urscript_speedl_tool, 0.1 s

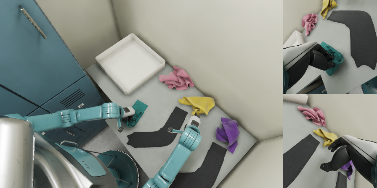R 192 841 201, 0 100 0, 58 0 82, 60, tips 15 9 124, 21 84 125, 4 84 125. L -141 883 257, -20 96 -18, -73 -27 -63, 2, tips 14 -37 125, 22 -50 126, 5 -58 123. Base. Camera 1744, -6 90 43, 100 7 0

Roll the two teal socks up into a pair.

speedl(in_tool([0.000, 0.000, 0.000, 0.00, 0.00, 0.00]), a=5) # right
rq_move(97) # right
set_thumb([0.000, 0.000, 0.000]) # right
set_index([0.000, 0.000, 0.000]) # right
set_middle([0.000, 0.000, 0.000]) # right
speedl(in_tool([0.000, -0.033, -0.023, -0.31, 0.07, -0.16]), a=5) # left
rq_move(255) # left
set_thumb([0.000, 0.000, 0.000]) # left
set_index([0.000, 0.000, 0.000]) # left
set_middle([0.000, 0.000, 0.000]) # left
set_base([0.000, 0.000, 0.00])
